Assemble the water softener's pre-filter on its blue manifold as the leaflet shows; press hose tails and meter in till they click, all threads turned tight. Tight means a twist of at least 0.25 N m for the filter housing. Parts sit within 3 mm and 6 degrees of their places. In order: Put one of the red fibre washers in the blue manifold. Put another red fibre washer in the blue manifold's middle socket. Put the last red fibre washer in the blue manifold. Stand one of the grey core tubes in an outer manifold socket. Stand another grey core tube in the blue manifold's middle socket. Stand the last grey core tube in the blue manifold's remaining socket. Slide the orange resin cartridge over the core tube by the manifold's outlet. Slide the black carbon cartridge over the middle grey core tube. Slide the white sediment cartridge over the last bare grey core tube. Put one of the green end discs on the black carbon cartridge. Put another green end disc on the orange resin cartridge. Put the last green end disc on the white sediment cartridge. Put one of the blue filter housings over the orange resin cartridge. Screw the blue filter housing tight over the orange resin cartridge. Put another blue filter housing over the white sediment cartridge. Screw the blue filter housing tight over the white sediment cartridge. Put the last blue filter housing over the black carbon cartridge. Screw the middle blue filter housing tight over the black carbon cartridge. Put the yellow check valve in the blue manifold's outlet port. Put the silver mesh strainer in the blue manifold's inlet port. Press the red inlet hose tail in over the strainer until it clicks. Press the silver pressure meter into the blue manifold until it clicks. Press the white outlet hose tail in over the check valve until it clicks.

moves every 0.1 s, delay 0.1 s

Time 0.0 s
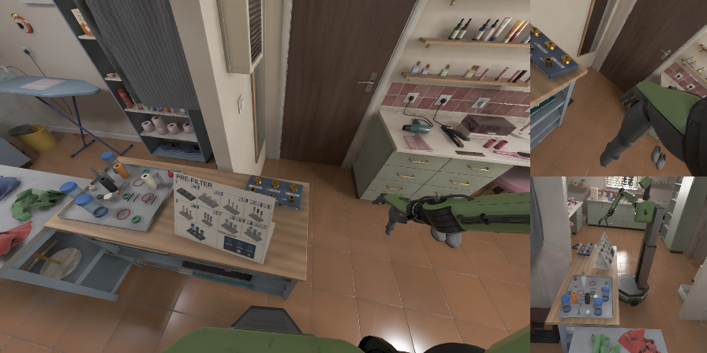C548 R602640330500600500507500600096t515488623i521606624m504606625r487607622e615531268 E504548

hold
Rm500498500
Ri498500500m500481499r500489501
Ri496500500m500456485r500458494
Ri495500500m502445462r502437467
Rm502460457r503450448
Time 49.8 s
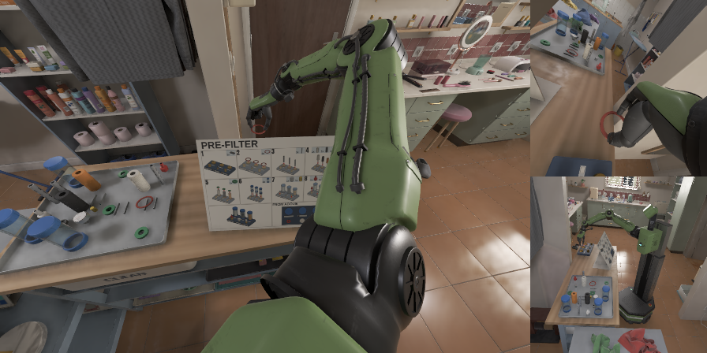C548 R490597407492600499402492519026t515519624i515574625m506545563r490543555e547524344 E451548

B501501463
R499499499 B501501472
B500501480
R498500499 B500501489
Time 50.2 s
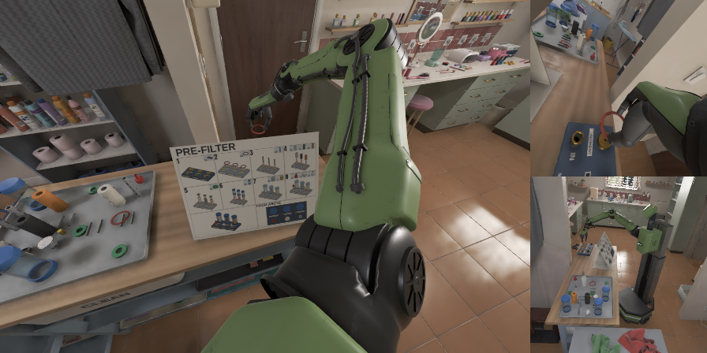C548 R490597407492600499402492519026t515519624i515574625m506545563r490543555e545524344 E451548

R498500499
hold
hold
hold
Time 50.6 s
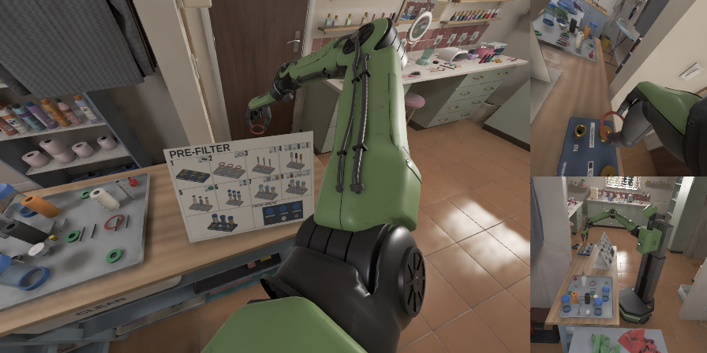C548 R490597406492600499402492519026t515519624i515574625m506545563r490543555e545524344 E451548

hold
R506509507500506499500 B500500500
R512518514500512498500
R517524518499515497500
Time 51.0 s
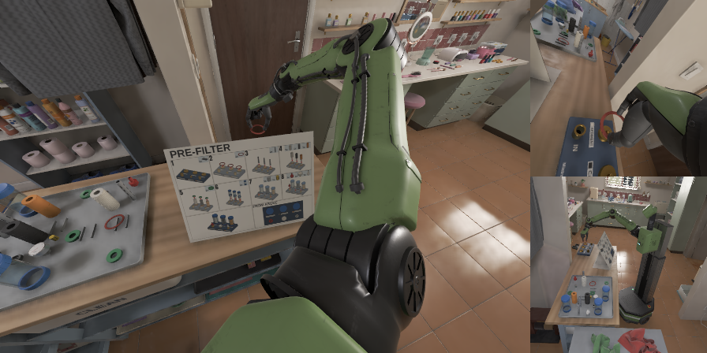C548 R491600409493600500403493525026t515519624i515574625m506545563r490543555e545525345 E451548

R519524518499516497500
R520524518500516497500
R520524517501516497500
R519523515501516497500
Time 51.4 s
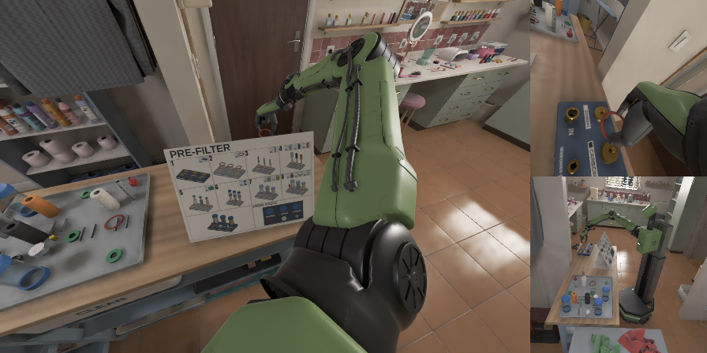C548 R499609415496600499410497543026t515519624i515574625m506545563r490543555e545529346 E451548

R517521513500516498500
R512520509500514498500
R506518504500512499500
R501512501500507499500
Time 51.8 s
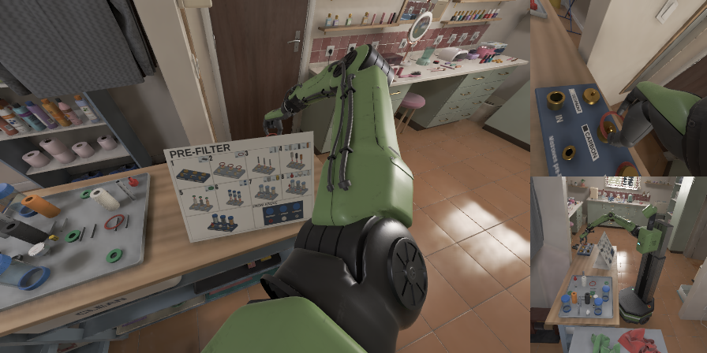C548 R506618420499600500422500563026t515519624i515574625m506545563r490543555e545533347 E451548

R500505500500503499500
hold
hold
hold
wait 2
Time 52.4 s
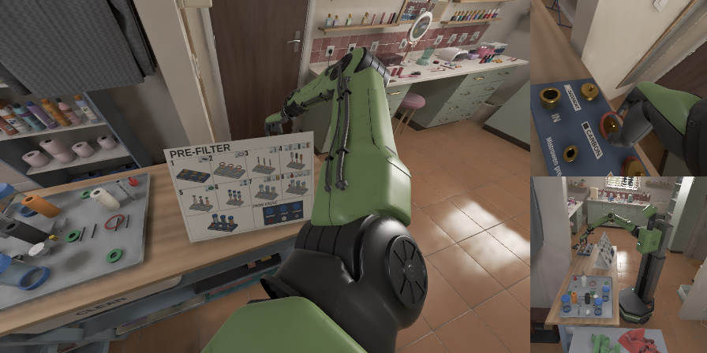C548 R506621421500600500426500568026t515519624i515574625m506545563r490543555e544534348 E451548

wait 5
R500500501498506503500
R500500502496511505500
R500500502496512505500
R500500502497510504500
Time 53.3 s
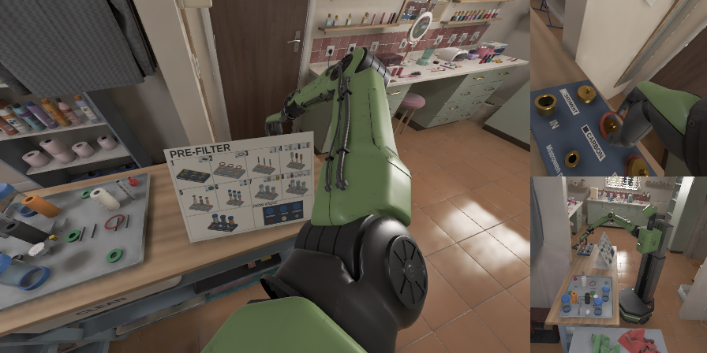C548 R506621421496600496434500575026t515519624i515574625m506545563r490543555e544534348 E451548

R500500500498506503500
R500501500499503501500
R500505500499504500500
R500509500500506500500
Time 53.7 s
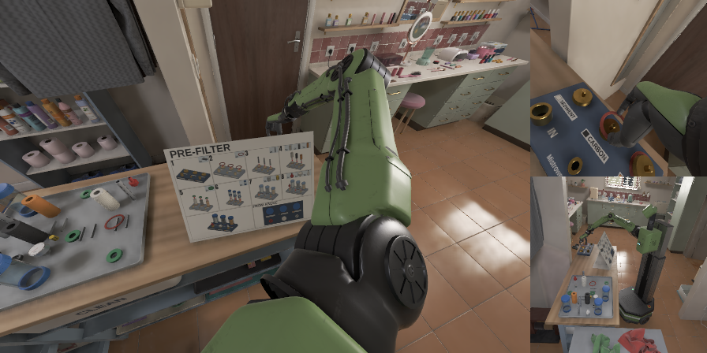C548 R506622421492599494441500581026t515519624i515574625m506545563r490543555e544535348 E451548

R500511500500507500500
R500511499500507500500
R500507499
R500502500500502500500
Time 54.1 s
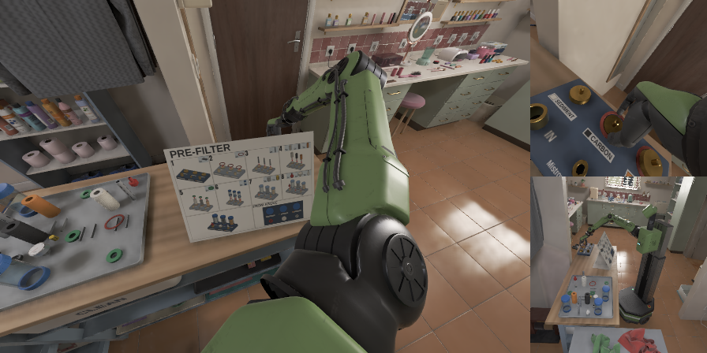C548 R506626421491599495448500586026t515519624i515574625m506545563r490543555e543535348 E451548

hold
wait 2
Rt500505499i500495499m500500502r500499503
Rt500499500i500501500m500499507r500499505
Rt500496500i500505500m500498508r500496507
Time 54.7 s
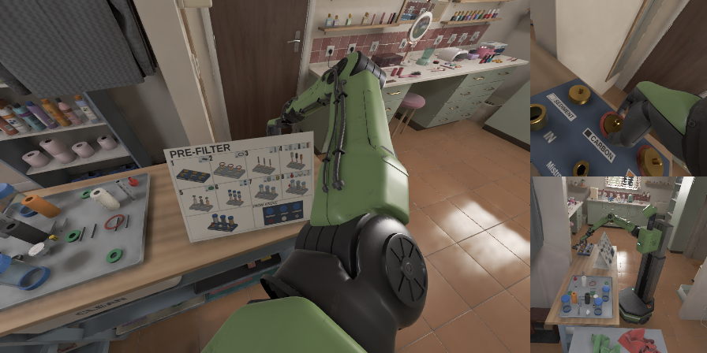C548 R506626421491599495449500586026t515518624i515574625m506544564r490542557e543536348 E451548

Rt500495500i500506500m500500506r500498507
Rm500500505r500499506
Rt500498500
hold
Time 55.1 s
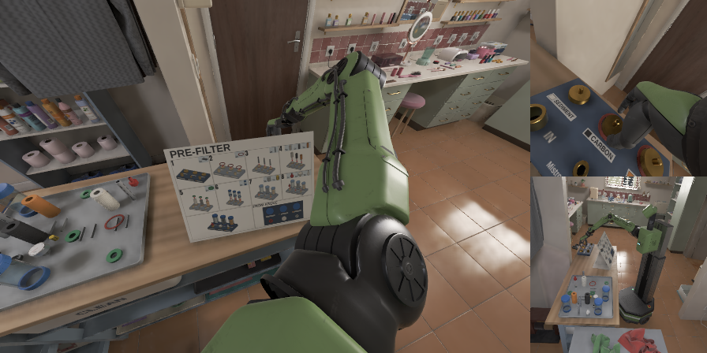C548 R506626421491599495449500586032t515514624i515579625m506543572r490540565e543536348 E451548

hold
hold
R499490499500493500500
R499482498501486500500t500496500i500504500
R500481496501483499500t500493500i500507500
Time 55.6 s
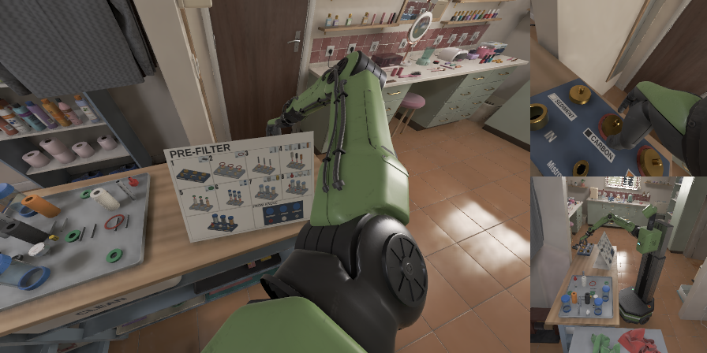C548 R506624421492599494443500582033t515513624i515580625m506543574r490540566e544535348 E451548

R500486492501483499500
R499491488500483499500
R499493486500483500500
R499494484500482500500
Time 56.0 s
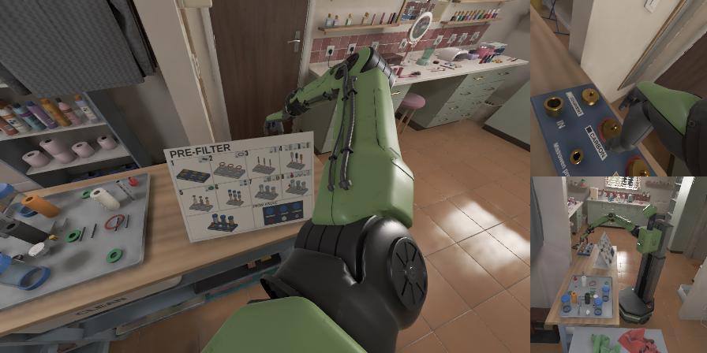C548 R506618417494600494425500566043t515507624i515587625m506543574r490540566e547534347 E451548

R500495483500482500500
R500496483499483501500
R500496483499483501500
R500496483500483501500
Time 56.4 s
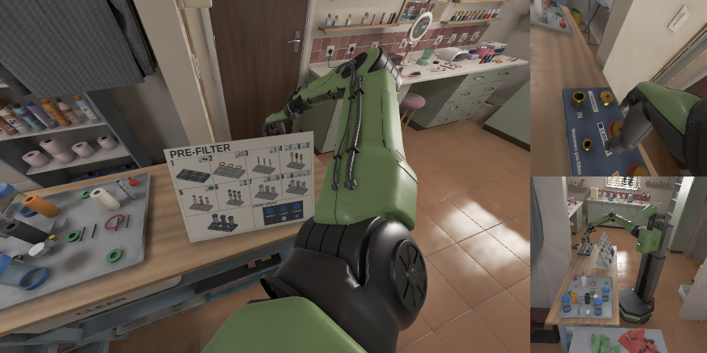C548 R506617412495600493412499547043t515507624i515587625m506543574r490540566e549534346 E451548

R500496483500483501500
R500496483500483502500
R500496482500482502500
R500496482499482502500
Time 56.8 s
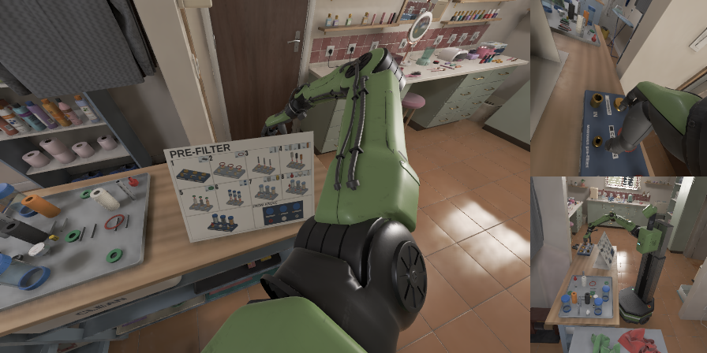C548 R506615405495600492403497523043t515507624i515587625m506543574r490540566e551534345 E451548

R500497482499483502500
R500497484499484502500
R501497486499487502500
R501498491500492502500
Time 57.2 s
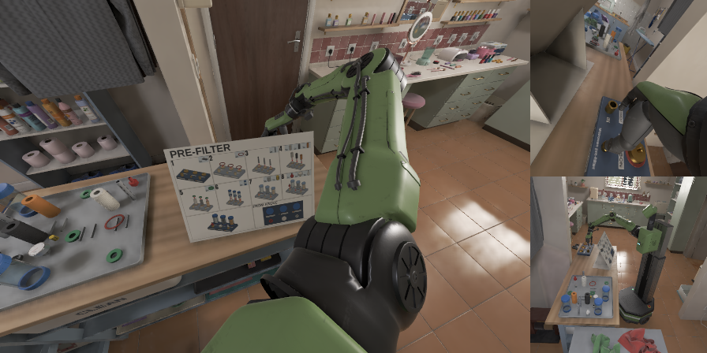C548 R506614397495599490400495498043t515507624i515587625m506543574r490540566e551534345 E451548

R500499496500497501500
R500500499
hold
hold
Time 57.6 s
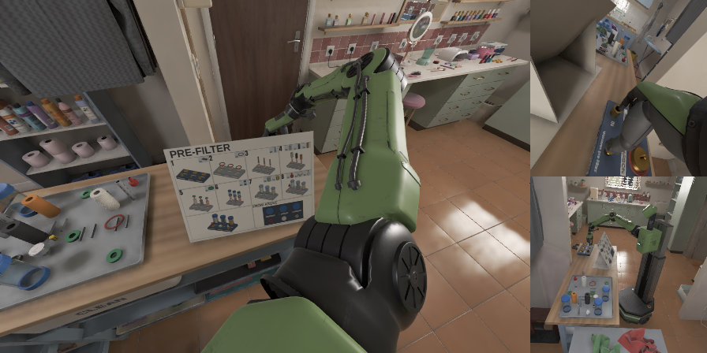C548 R506613395494599490401493491043t515507624i515587625m506543574r490540566e551534345 E451548

hold
B500500502
B500500508
B500500518
B500500528
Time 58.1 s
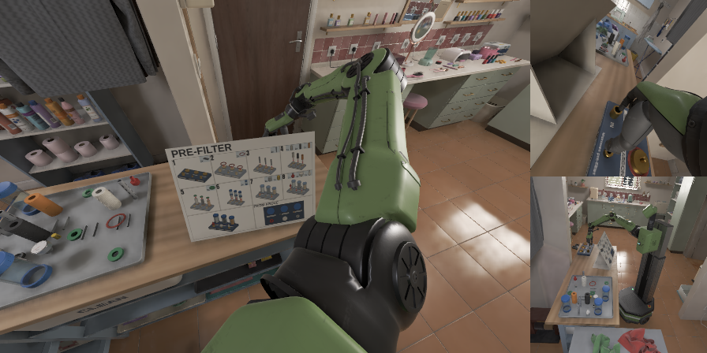C548 R506613395494599489401493491043t515507624i515587625m506543574r490540566e551534345 E451548

R498499500 B500500538
B500500546
R498500499 B500500554
B500500560
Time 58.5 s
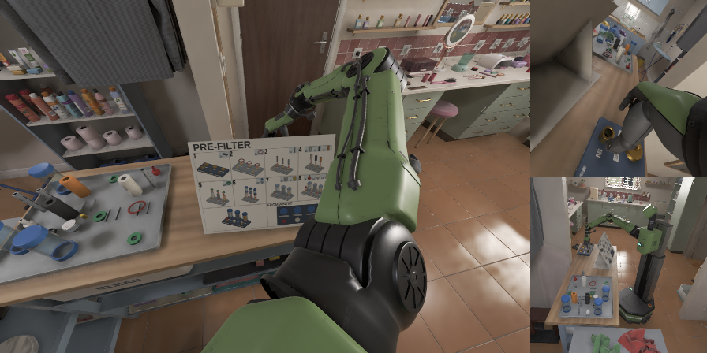C548 R506613395494599489401493491043t515507624i515587625m506543574r490540566e551534345 E451548

B500500567
B500500572
R499499500 B500500577
B500500580
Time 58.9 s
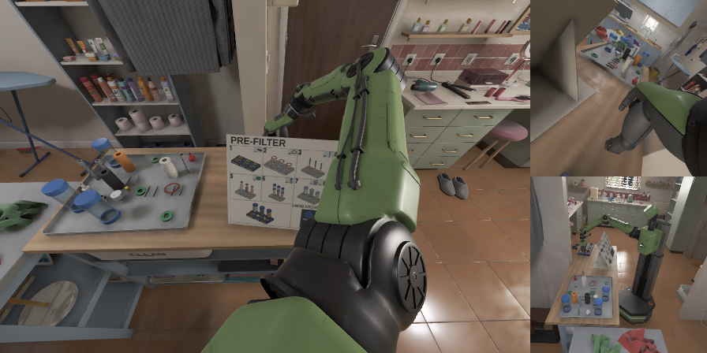C548 R506613395494599489401493491043t515507624i515587625m506543574r490540566e554534344 E451548

B499500582
B499500584
B500500585
B500500583
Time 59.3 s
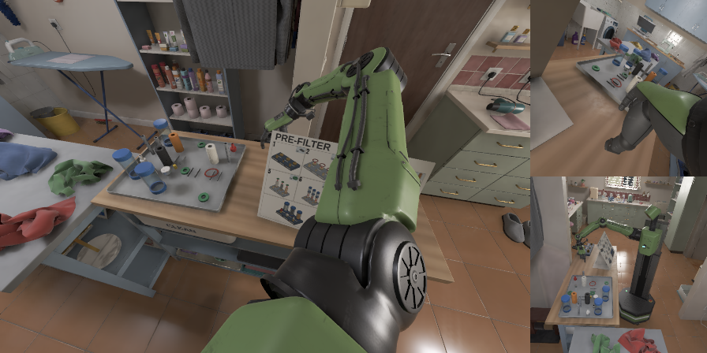C548 R505613395494599489401493491043t515507624i515587625m506543574r490540566e550534345 E451548

B500500580
R500500499 B500500577
B500500573
B500500568
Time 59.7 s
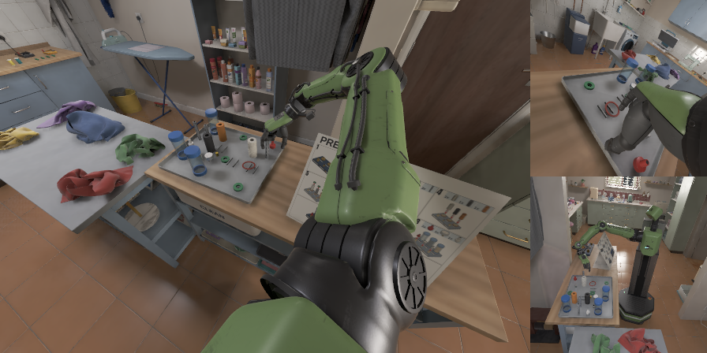C548 R505613395494599489401493491043t515507624i515587625m506543574r490540566e551534345 E451548

B500500561
B500500554
R501500500 B499500545
B499500537
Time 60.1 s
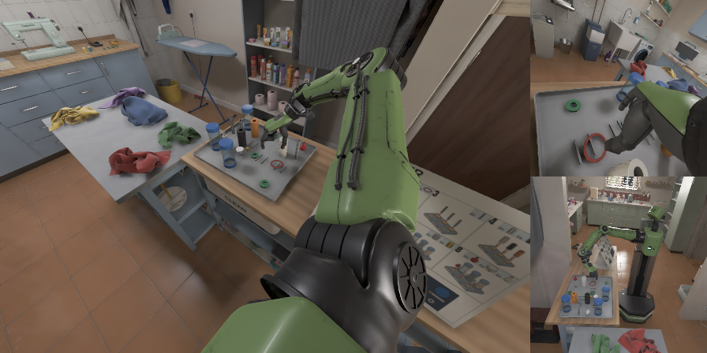C548 R506613395494599489401493491043t515507624i515587625m506543574r490540566e553534345 E451548

B500500528
R501499500 B500500519
R501500500 B500500509
R502500500
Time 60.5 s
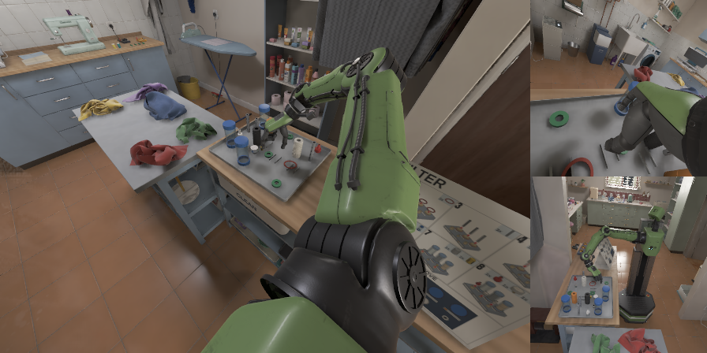C548 R506613395494599489401493491043t515507624i515587625m506543574r490540566e551534345 E451548

hold
hold
hold
R511509501499502499500
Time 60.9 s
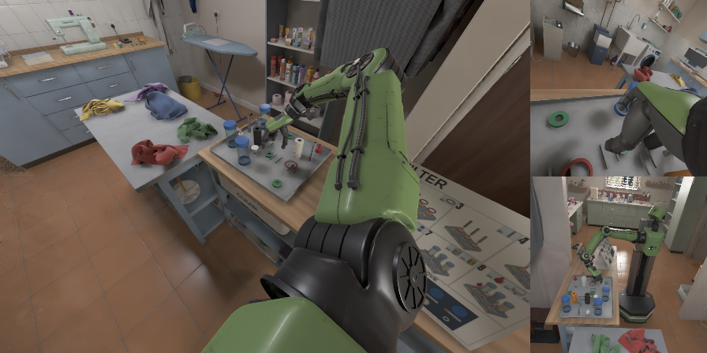C548 R506613395494599489401493491043t515507624i515587625m506543574r490540566e551534345 E451548

R525519501499504499500
R536527500498505499500
R540528497497506499500
R534523495497505499500
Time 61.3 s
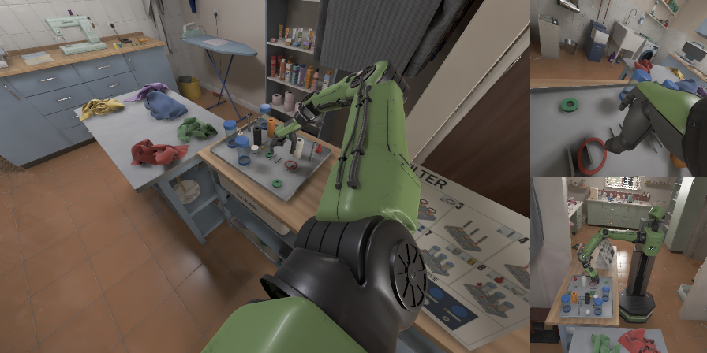C548 R519623395494599487400494498043t515507624i515587625m506543574r490540566e556541344 E451548

R525516494497504499500
R514508497
R505504499499501499500
hold
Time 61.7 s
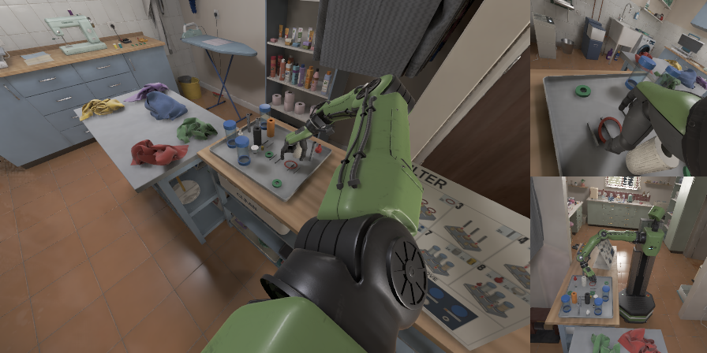C548 R527628393495599484400495502043t515507624i515587625m506543574r490540566e559544343 E451548

R500500500
R500499500
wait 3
R499500500
hold
hold
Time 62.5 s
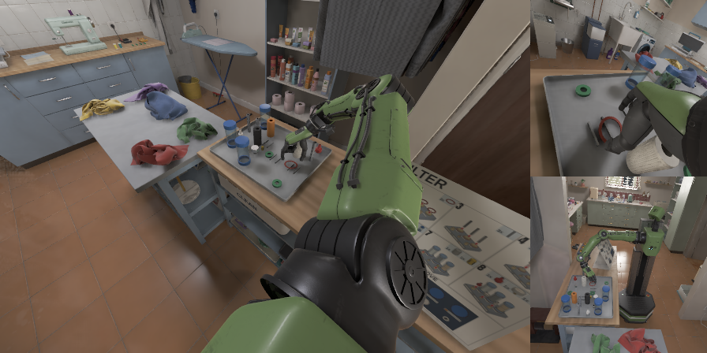C548 R527628393495599484400495503043t515507624i515587625m506543574r490540566e559544343 E451548

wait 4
R499505500505496501500
R500511501509494501500
R500516500507500500500
R500518499503507499500
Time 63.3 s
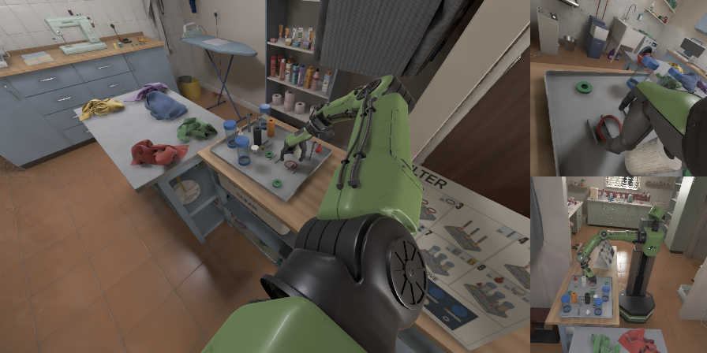C548 R526630394495599490400495498043t515507624i515587625m506543574r490540566e560545343 E451548

R499512499501507500500
R499504500500503500500
hold
R500500500
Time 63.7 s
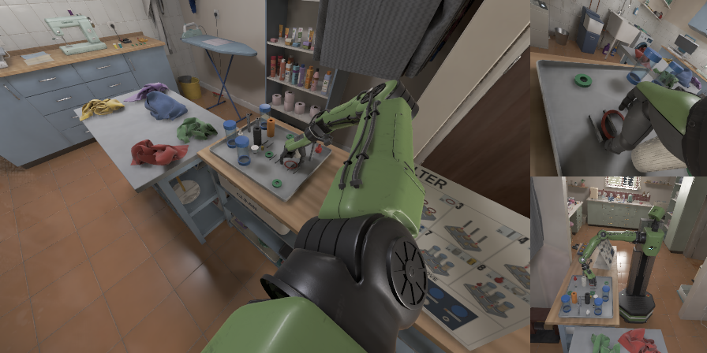C548 R526635394495600493400495505043t515507624i515587625m506543574r490540566e562546342 E451548

hold
hold
hold
R501500500
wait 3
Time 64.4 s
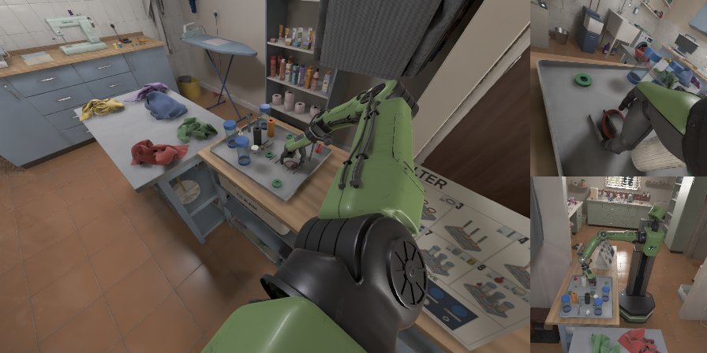C548 R527635394495600493400495505043t515507624i515587625m506543574r490540566e562546342 E451548

Rt500510500i500491500
Rt500513500i500488500
Rt500512500i500488500
Rt501500500i500498500
Rt501504500i501495500m500500499r500501498
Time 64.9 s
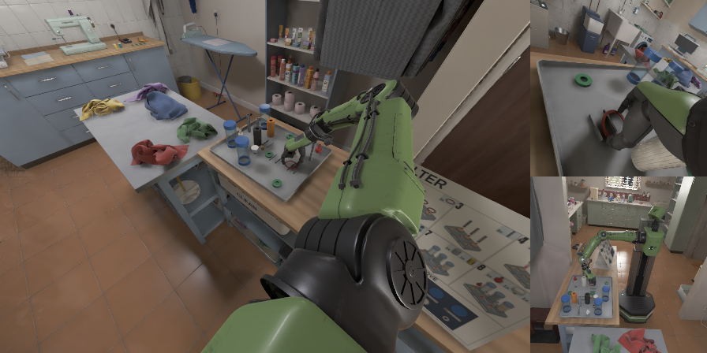C548 R527635394495600493400495505032t514514625i515580626m506543574r490540566e562546342 E451548

Rt501505499i501494499m500500497r500500497
Rt500507499i501492499r500500497
Rt501507499i501492499m500500497r500500497
Rt501507499i501492499m500500497r500500497
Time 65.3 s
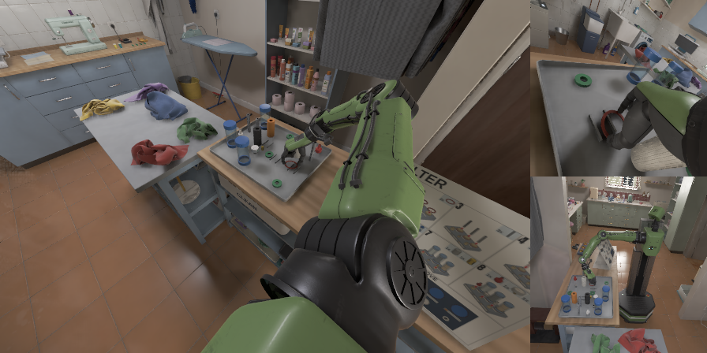C548 R527635394495600493400495505028t515517624i515577625m506543571r490540563e562546342 E451548

R500502499t501508499i501492499m500500497r500500497
Rt500508499i500491499m500500497r500500497
R500498499500497500500m500500497r500501497
R499489500500491500500m500500497
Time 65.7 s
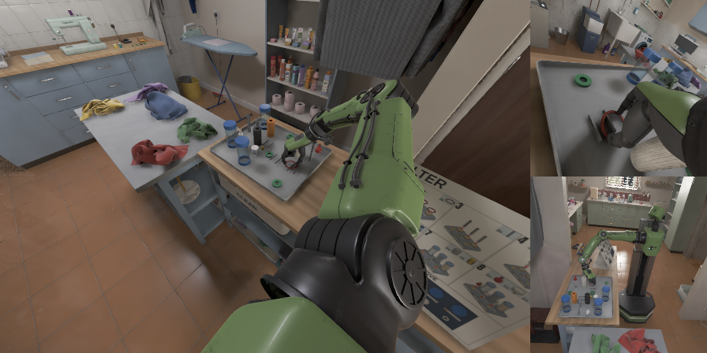C548 R526635394495600493400495504026t515518624i515575625m506543567r490540559e562546342 E451548

R495482502500490500500m500500497r500501498
R489480504499495501500
R481478508500501501500t501509499i501492499m500501498r500501499
R473474514501504501500
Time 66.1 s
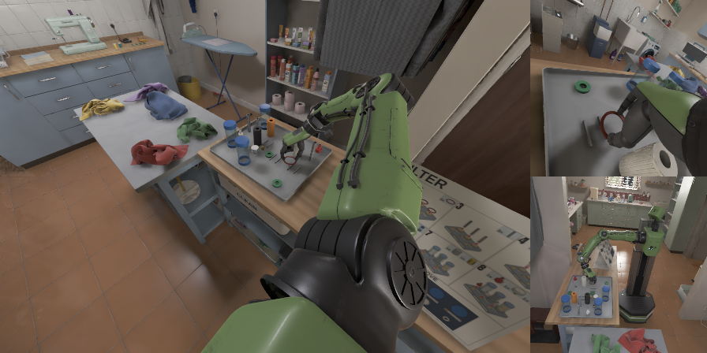C548 R522626396494600493400494496026t515518624i515574625m506544564r490542557e558542344 E451548

R469471517503506501500
R467469518503507501500m500501500r500501499
R468466518503508501500
R469465517504508502500
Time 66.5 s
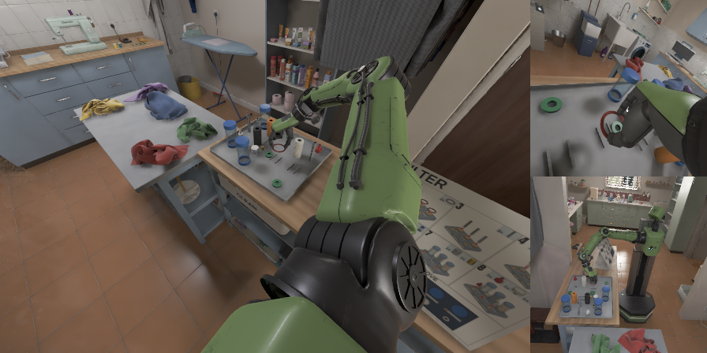C548 R510615402493600496400493504026t515519624i515574625m506545563r490543556e554537345 E451548

R472469514504507502500
R478475510503506502500
R486483506502504501500
R494492503
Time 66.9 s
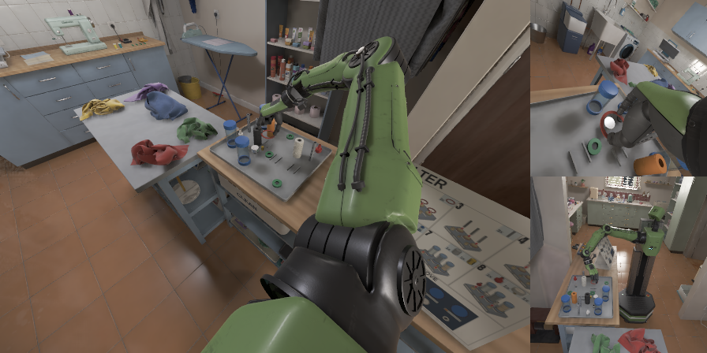C548 R500603408491600502401491513026t515519624i515574625m506545563r490543556e550530345 E451548

hold
hold
hold
B500500498
B500500491
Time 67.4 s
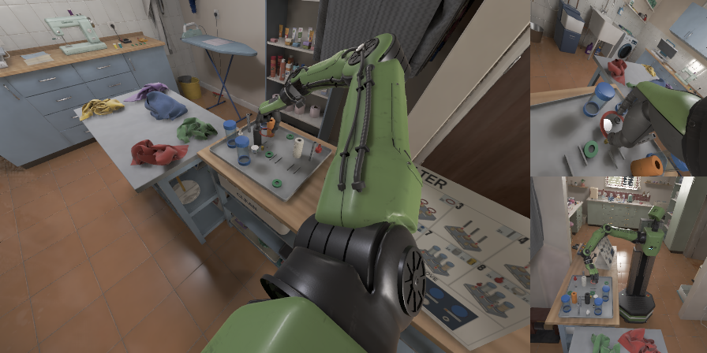C548 R499602409491600502401491514026t515519624i515574625m506545563r490543556e549529345 E451548

B500500480
B500500468
R502500500 B500500458
B500500449
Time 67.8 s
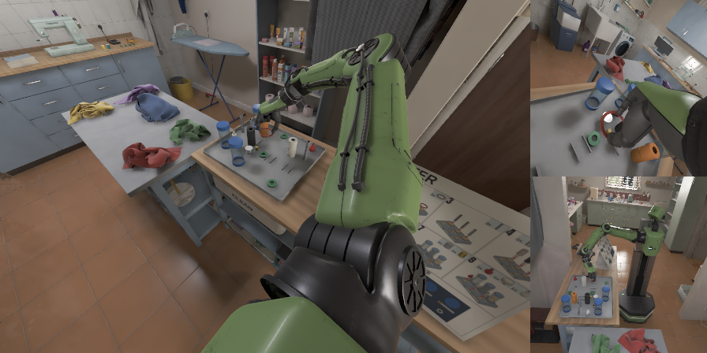C548 R499602408491600502401491514026t515519624i515574625m506545563r490543556e550529345 E451548

B500500441
R501500499 B500500434
B500500428
B500500423
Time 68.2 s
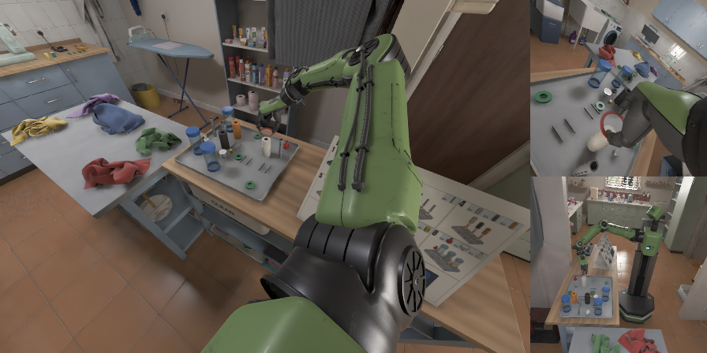C548 R499602409491600502401491514026t515519624i515574625m506545563r490543556e550529345 E451548

R501499500 B500500420
B500500418
B500500418
B500500420
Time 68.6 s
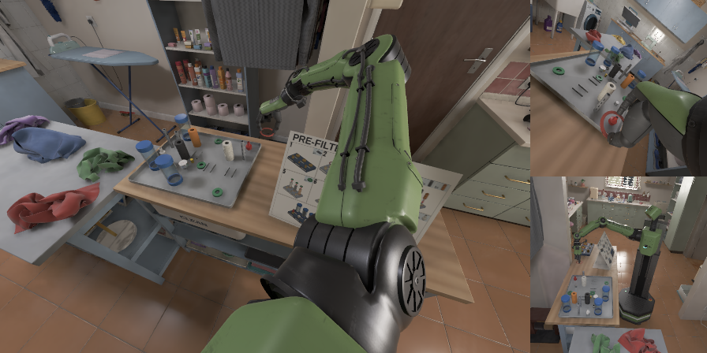C548 R500602409491600502401491514026t515519624i515574625m506545563r490543556e550529345 E451548

B500500423
B500500427
B500500432
R499500499 B500500440
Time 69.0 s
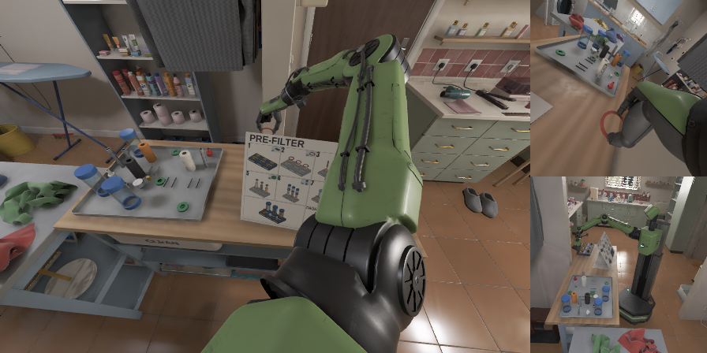C548 R500602409491600502401491514026t515519624i515574625m506545563r490543556e549529345 E451548

B500500448
B500500457
R498499500 B500500467
B500500477
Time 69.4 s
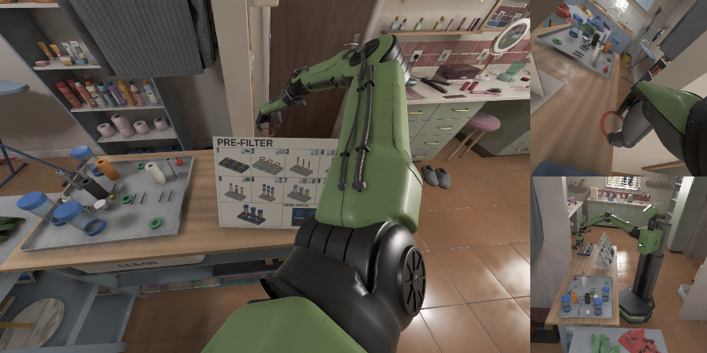C548 R499602409491600502401490514026t515519624i515574625m506545563r490543556e551529344 E451548

R498500499 B500500488
R498500499
hold
hold
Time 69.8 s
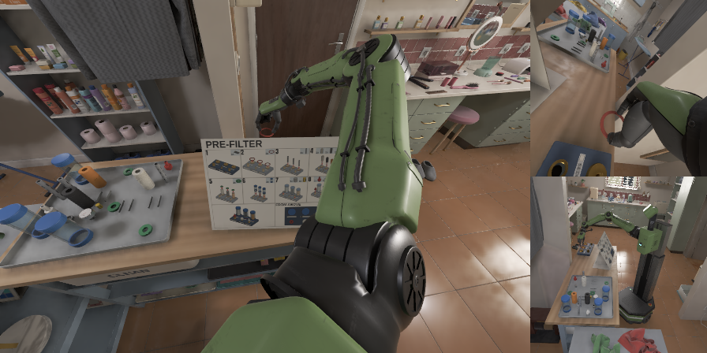C548 R499602408491600502401491514026t515519624i515574625m506545563r490543556e549529345 E451548

hold
hold
R508508504499504499500
R516517509499508497500
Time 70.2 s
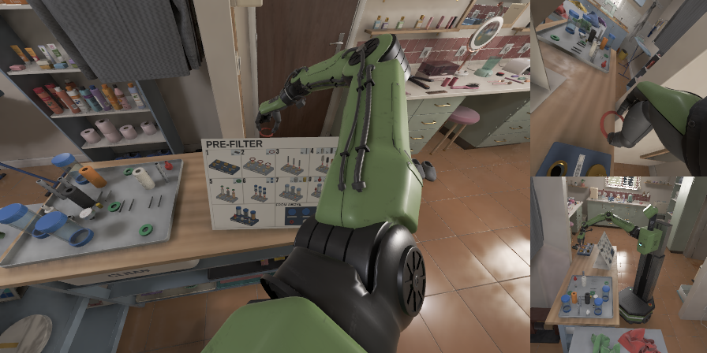C548 R499602409491600502401491514026t515519624i515574625m506545563r490543556e549529345 E451548

R524525512498512496500
R529527513498514496500
R528526511499513496500
R523522509500512496500
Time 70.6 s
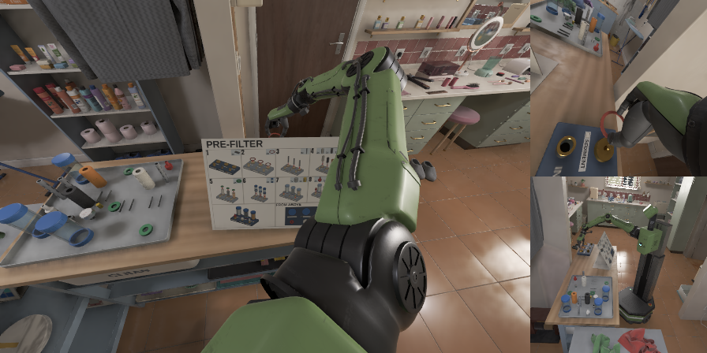C548 R511614414497600500406497533026t515519624i515574625m506545563r490543556e551535345 E451548

R515519506500511497500
R508516503500510498500
R503511501500507499500
hold
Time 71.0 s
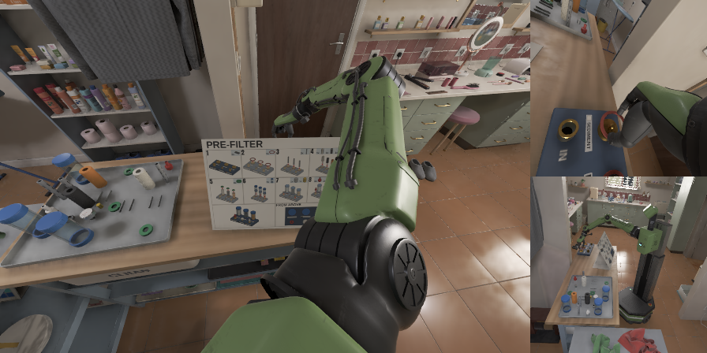C548 R516621415500600500411500545026t515519624i515574625m506545563r490543556e552537346 E451548

hold
hold
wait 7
R500501501500502501500
R499502502500504501500
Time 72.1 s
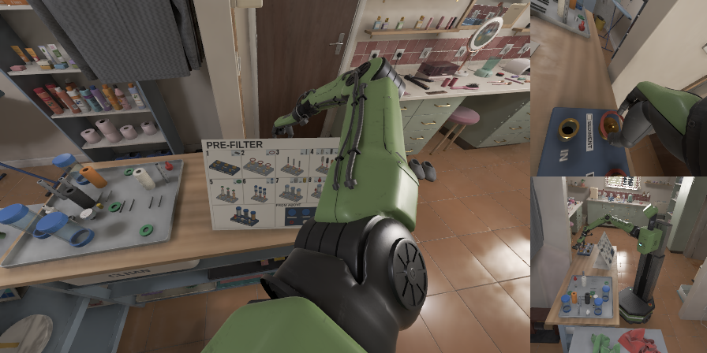C548 R516622415500600500411500546026t515519624i515574625m506545563r490543556e552538346 E451548

R499502502500504501500
R499502501
R500506500500504500500
R500510500500507500500
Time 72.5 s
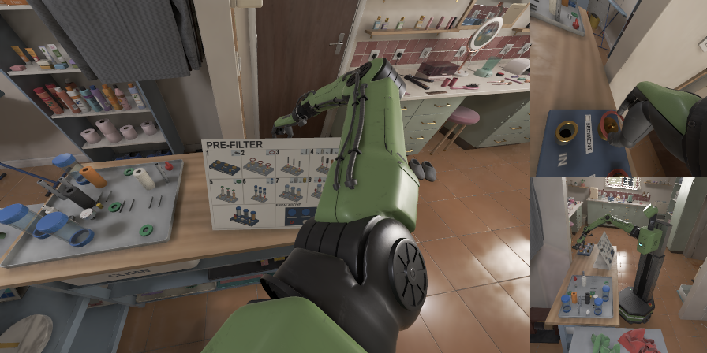C548 R516622416499600501414499551026t515519624i515574625m506545563r490543556e553538346 E451548

R500511500500508500500
R500511500500507500500
R499507500500505500500
hold
